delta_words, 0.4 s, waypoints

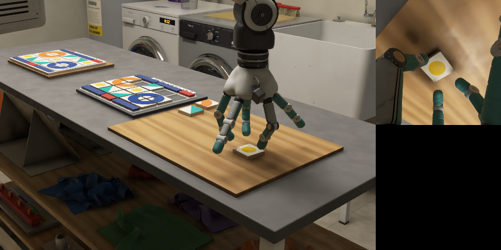R 128 388 952, 0 100 0, -60 0 80, 58, tips 0 -37 147, 113 -37 129, 21 30 146, -22 30 147, -113 -37 129. Base. Camera 436, 0 36 93, 100 -1 0

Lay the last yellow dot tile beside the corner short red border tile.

R down 24 tipaway 0 close 5t500504499i501500500m498497500r503496499l500500500
